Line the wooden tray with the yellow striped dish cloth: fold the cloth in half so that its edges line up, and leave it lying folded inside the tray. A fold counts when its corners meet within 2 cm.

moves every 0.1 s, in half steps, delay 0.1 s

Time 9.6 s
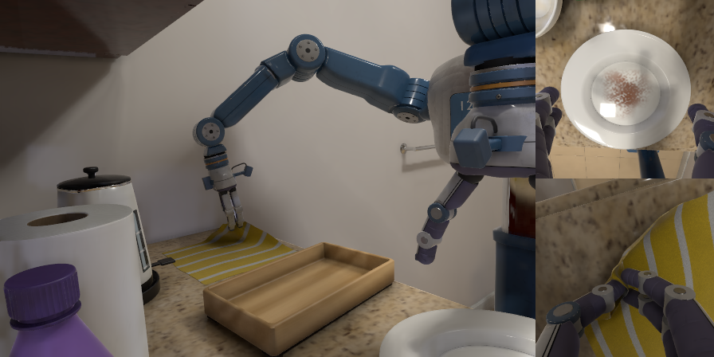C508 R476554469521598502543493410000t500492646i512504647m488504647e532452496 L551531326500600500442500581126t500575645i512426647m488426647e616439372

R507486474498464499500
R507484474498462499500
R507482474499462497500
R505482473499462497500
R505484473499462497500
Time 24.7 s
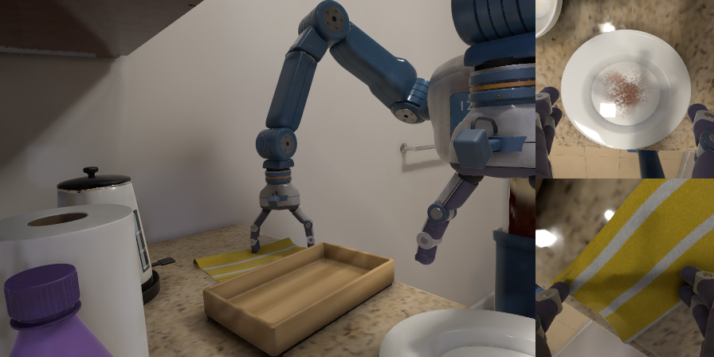C508 R505565450500600499401500517113t500434645i512564647m488564647e543437482 L551531326500600500442500581126t500575645i512426647m488426647e616439372

R501496505
R501486505
R501472505
R503446507502500501500
R503428507
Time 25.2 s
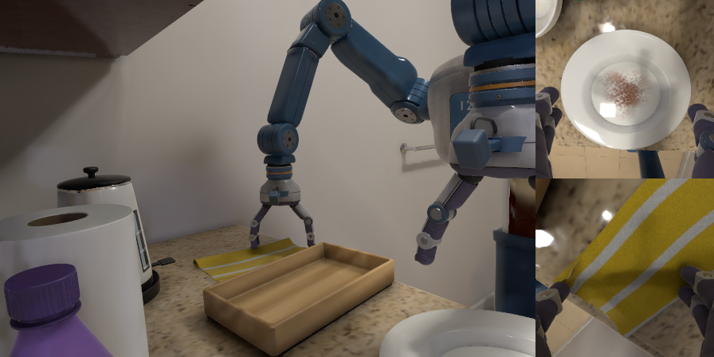C508 R505559450499600499401499517113t500434645i512564647m488564647e546433484 L551532326500600500442500581126t500575645i512426647m488426647e616439372

R505446508
hold
hold
hold
hold
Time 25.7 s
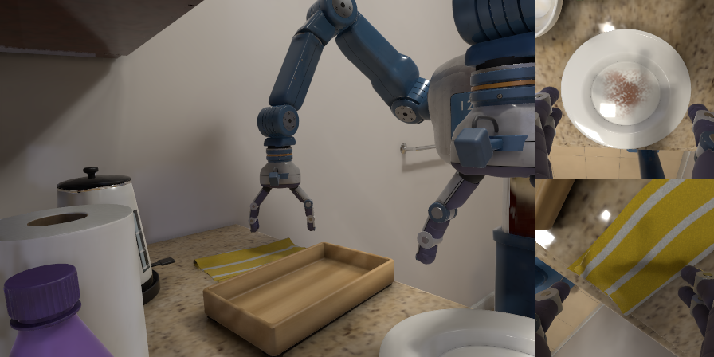C508 R505553451499600500401499517113t500434645i512564647m488564647e549429486 L551531326500600500442500581126t500575645i512426647m488426647e616439372

R464490483500474500500t500508500i500494500m500495500
R423486460500448500500t500515500i500488500m500488500
R408492451500438500500t500513500
R405500449501436503500i500489500m500489500
R408506451499438506500t500503500i500488500m500488500
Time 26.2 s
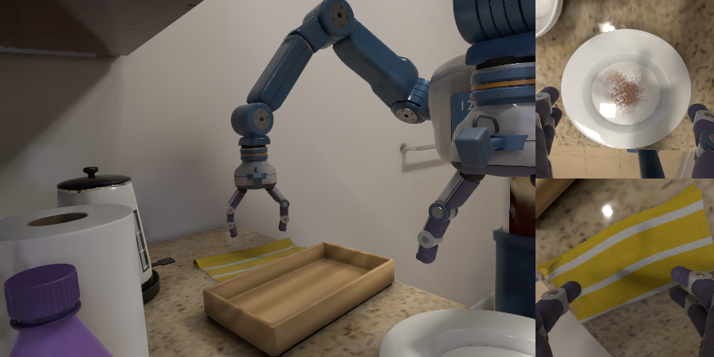C508 R486551440499600500403499475088t500447645i512553647m488553647e544439477 L551531326500600500442500581126t500575645i512426647m488426647e616439372

R418508457498442508500t500503500i500488500m500488500
R454504479498464508500t500505500i500488500m500488500
R488500497498486503500t500508500i500488500m500488500
Rt500509500i500488500m500488500
R504498505t500509500i500495500m500495500
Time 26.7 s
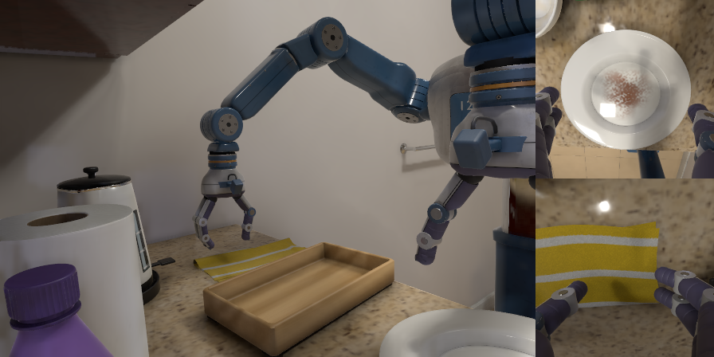C508 R475553434497600498414496449062t500455646i512535647m488535647e540449473 L551531326500600500442500581126t500575645i512426647m488426647e616439372

Rt500509500i500495500m500495500
Rt500504500i500499500m500499500
Rt500503499i500495499m500495499
Rt500501500i500498500m500498500
Rt500505500i500499500m500499500
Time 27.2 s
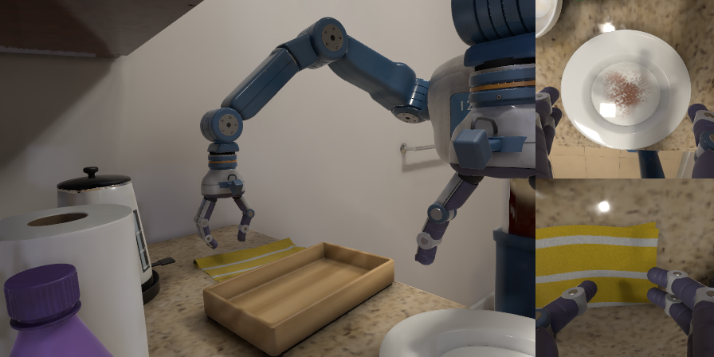C508 R475553434496600498414496449049t500463645i512529646m488529646e540449473 L551531326500600500442500581126t500575645i512426647m488426647e616439372

hold
R504504505t500505500
R506520509i500497500m500497500
R510536511i500501500m500501500
R509544508i500501500m500501500
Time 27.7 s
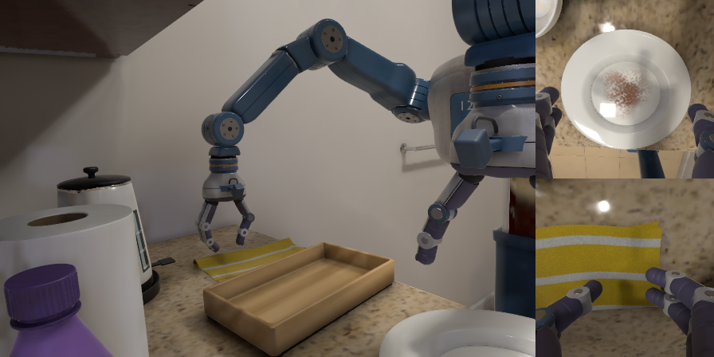C508 R475557434496600498414496449043t500469645i512529647m488529647e539450472 L551531326500600500442500581126t500575645i512426647m488426647e616439372

R507542507
R504526505
R504514505
R504508505
R504506505
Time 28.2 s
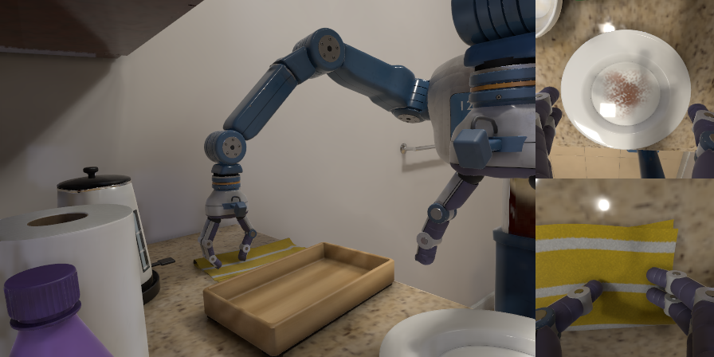C508 R476565435496600498414496449044t500469645i512530647m488530647e537455471 L551531326500600500442500581126t500575645i512426647m488426647e616439372

R504502505
R504500505
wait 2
R506500506i500499500m500499500
R507500507t500508499i500494499m500494499
R509500508t500504500i500495500m500495500
R509500508t500504500i500495500m500495500
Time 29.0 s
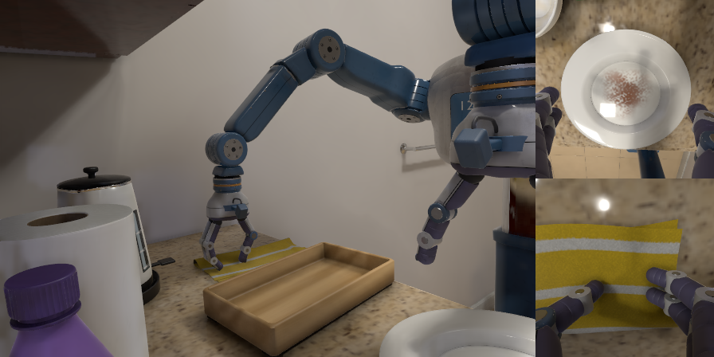C508 R476565435497600498414496449037t500473645i512527646m488527646e537455471 L551531326500600500442500581126t500575645i512426647m488426647e616439372

R509498508t500503501i500496501m500496501
R509498508t500505499i500495499m500495499
R507498507t500519493i500485495m500484495
R507498507t500503501i500495500m500495500
R509498508t500500502i500498501m500498501
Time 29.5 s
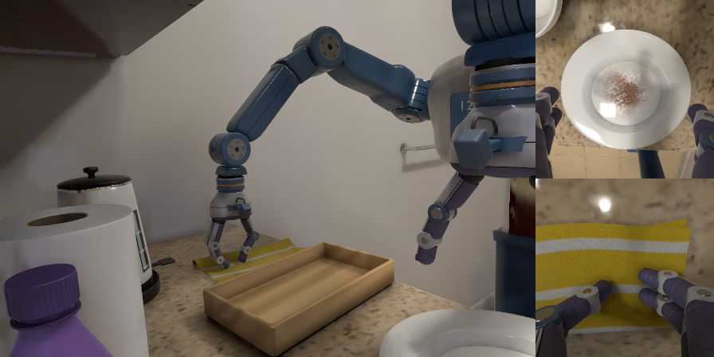C508 R478565436496600498414496449013t500486642i512516644m488516644e538453472 L551531326500600500442500581126t500575645i512426647m488426647e616439372

R509498508t500497504i500500503m500500503
R507498507t500502502i500497501m500497501
R509498508t500504499i500497499m500496499
R509500508t500520491i500483493m500483493
R507500507t500533479i500472486m500472486
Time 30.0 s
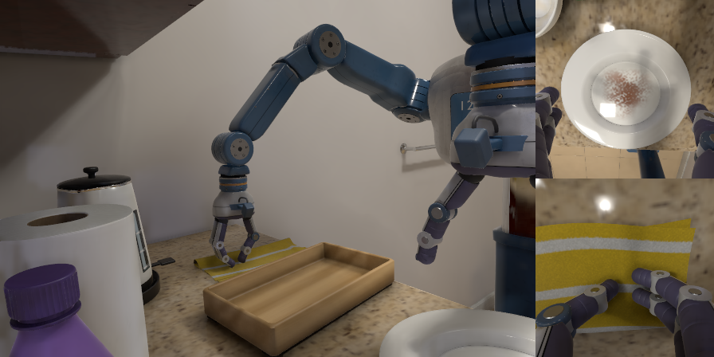C508 R479565437496600498414496449009t500487644i512514646m488513646e538452472 L551531326500600500442500581126t500575645i512426647m488426647e616439372

R507498507t500534475i500470483m500471483
R509496508t500493506i500504504m500503504
Rt500489509i500506506
Rt500490508i500505505m500505505
Rt500494505i500500502m500500502
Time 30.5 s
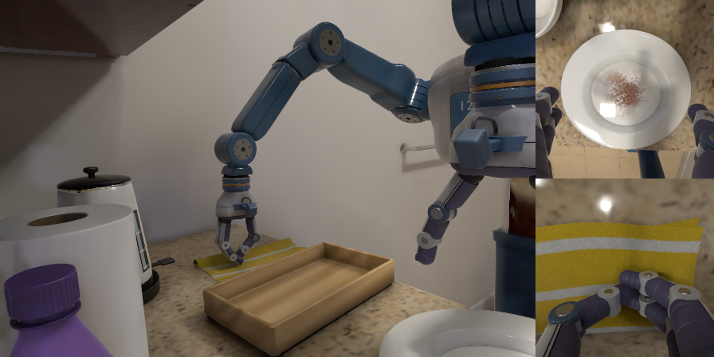C508 R481565437496600497414496449000t500500641i512504645m488504645e538451473 L551531326500600500442500581126t500575645i512426647m488426647e616439372

Rt500495503i500501500m500500501
Rt500496503i500499500m500499500
Rt500510495i500488494m500488494
R504496505t500523484i500477487m500477486
R504486505t500530475i500471480m500470480
R502476504t500528476i500473481m500473481
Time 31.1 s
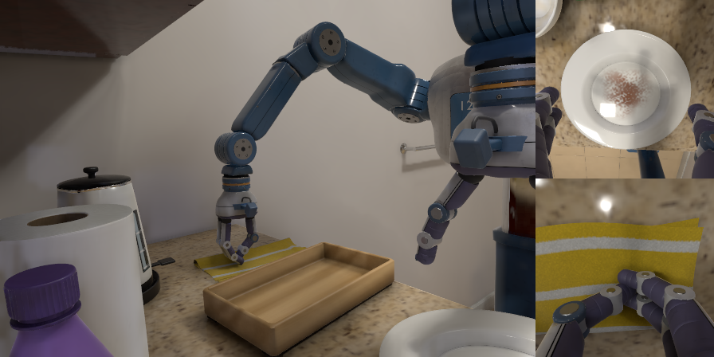C508 R481564437496600497414496449000t500504640i512499644m488499644e539450473 L551531326500600500442500581126t500575645i512426647m488426647e616439372

R501482503t500514488i500487491m500487491
R499492502t500480505i500520505m500520505
R497498501t500465509i500538508m500538508
R496498500t500460509i500536508m500535508
R496498500t500466510i500534508m500531508
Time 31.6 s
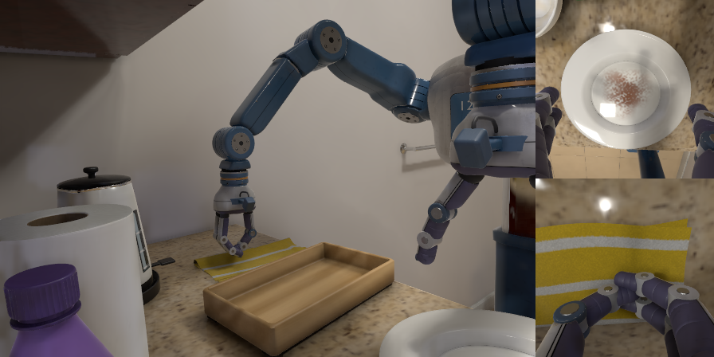C508 R479562436496600498414496449000t500496639i512508642m488507642e539450473 L551531326500600500442500581126t500575645i512426647m488426647e616439372

R497498501t500472506i500524505m500525505
R496496502t500489501
R496496502
R497498501501500498500
R497498501t500499500i500501499m500501499
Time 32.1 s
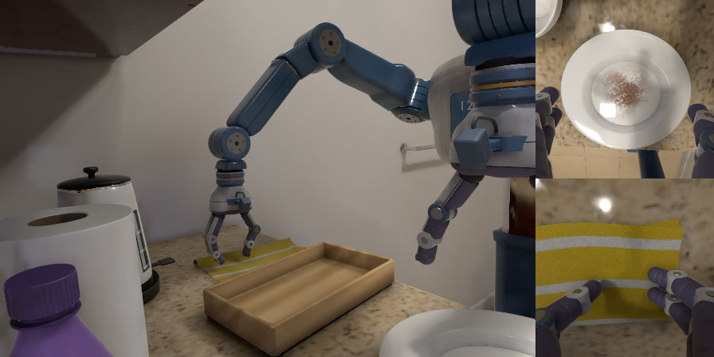C508 R477562436497600498414496449047t500467645i512532647m488532647e538452472 L551531326500600500442500581126t500575645i512426647m488426647e616439372

R497498501i500500499
R497498501
R497498501
R499498502
R501504503
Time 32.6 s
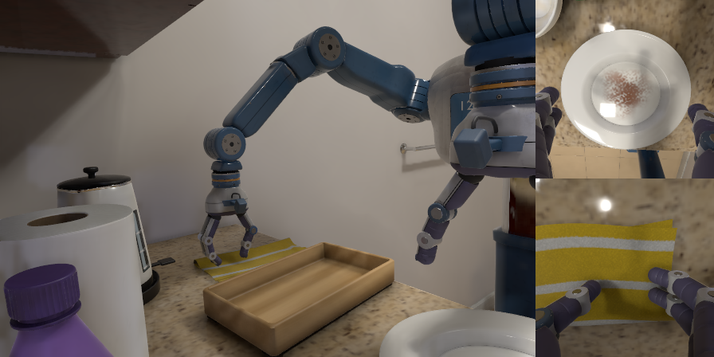C508 R476562435497600498414497449048t500467645i512532646m488532646e538454471 L551531326500600500442500581126t500575645i512426647m488426647e616439372

R502512504
R502514504
R504512505
R504506505
hold
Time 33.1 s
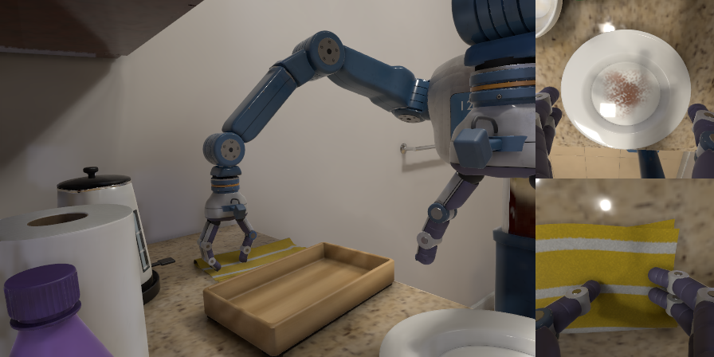C508 R476565434497600498414497449048t500467645i512532646m488532646e537456471 L551531326500600500442500581126t500575645i512426647m488426647e616439372

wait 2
R504502505t500504500i500497500m500497500
R507502507t500516497i500488498m500488498
R507502507t500530489i500477493m500476493
R507502507t500541479i500466487m500466487
R507500507t500530484i500473490m500473490
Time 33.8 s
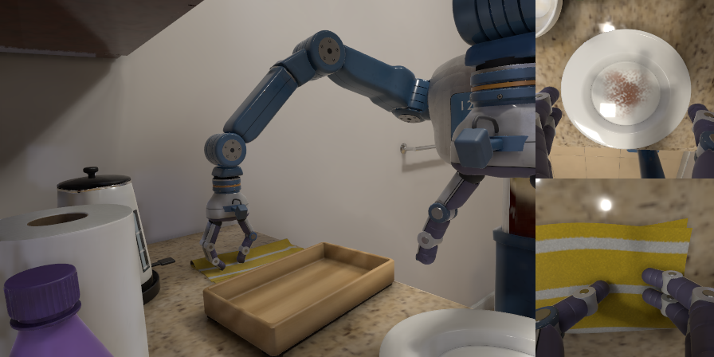C508 R476566435498600498414497449011t500488639i512516643m488516643e537456471 L551531326500600500442500581126t500575645i512426647m488426647e616440372

R509496508t500479510i500514506m500514506
Rt500473513
Rt500474511
hold
Rt500493502m500504501
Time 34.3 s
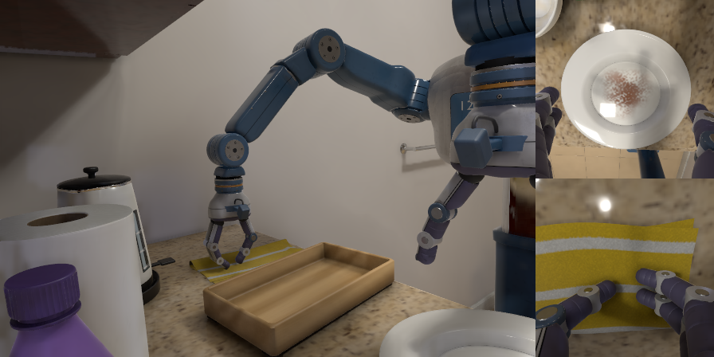C508 R477565435497600498414496449026t500479644i512522646m488522646e537455471 L551531326500600500442500581126t500575645i512426647m488426647e616439372

R502498504t500495501
Rt500494501
R504500505t500494501
hold
hold
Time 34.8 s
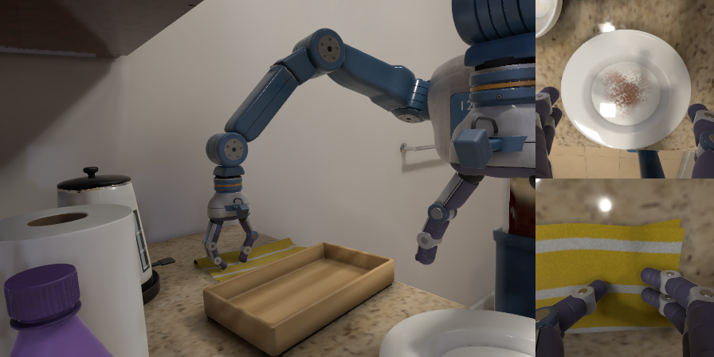C508 R477565435497600498414497449035t500472645i512524647m488525647e537455471 L551531326500600500442500581126t500575645i512426647m488426647e616439372

Rt500498501
Rt500499500
R504498505i500501500m500501500
R504492505
R504488505t500489500i500510500m500510500
R502490504t500491500
R499494502501500498500t500494500
R497498501t500499500
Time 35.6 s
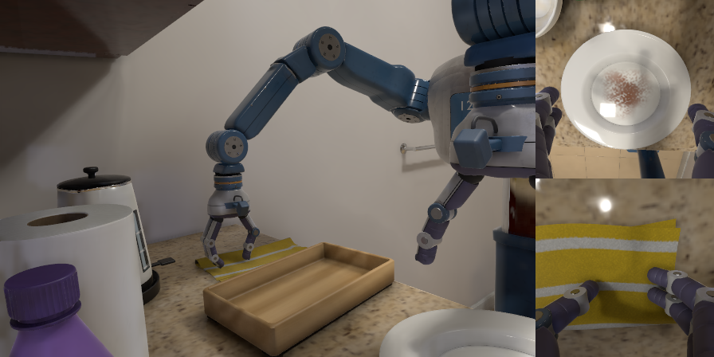C508 R477564435498600498414497449053t500463645i512533647m488534647e537454471 L551531326500600500442500581126t500575645i512426647m488426647e616439372

R499498502503500499500t500501500
R499498502503500499500
R500500500
R503504502
R504510505500502500500
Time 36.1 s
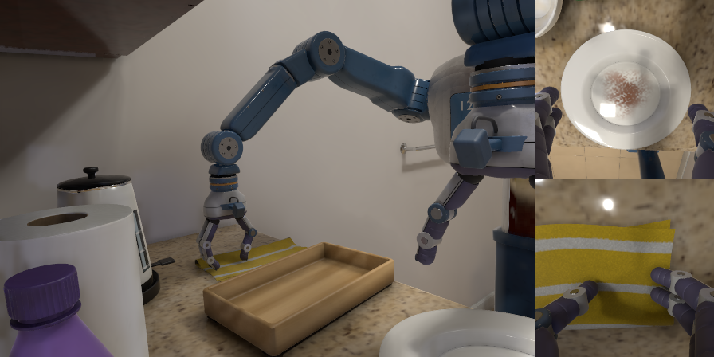C508 R476564434499600500414499449053t500464645i512534647m488535647e537457470 L551531326500600500442500581126t500575645i512426647m488426647e616439372

R504512505
R504510505
hold
hold
R504510505501500498500
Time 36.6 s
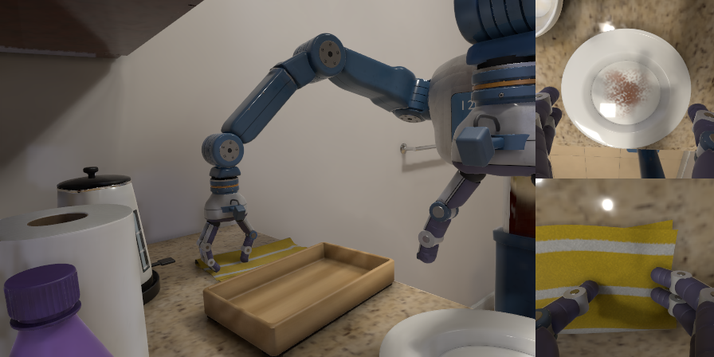C508 R476565434499600499414499449053t500464645i512534646m488535647e537458470 L552531326500600500442500581126t500575645i512426647m488426647e616439372

hold
Ri500501501
Rt500503500i500498500m500498500
R507510507t500514498i500490499m500490499
R509510508t500527492i500480495m500480495
R510508511t500539483i500469490m500468490
